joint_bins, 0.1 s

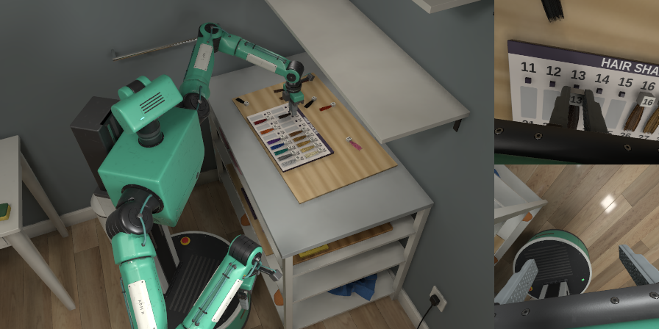R joints 47 51 -42 132 77 -116 67, 425 -253 104, 1 -1 -100, -1 -100 1, 110. L joints 52 104 -70 107 94 -72 42, 362 636 54, -2 -2 -100, 63 -78 0, 17. Torso joints 547. Base. Camera 689 -875 1389, -24 64 -73, 96 28 -7

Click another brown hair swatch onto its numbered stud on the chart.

128 128 128 128 128 128 128 255 127 127 127 127 127 130 128 1 128 128 128 128
